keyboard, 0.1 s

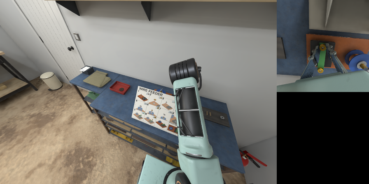R 355 656 521, -1 100 -3, -100 -1 7, 26. Base. Camera 1542, 0 71 70, 100 0 0

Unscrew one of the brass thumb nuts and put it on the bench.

> q1 x26
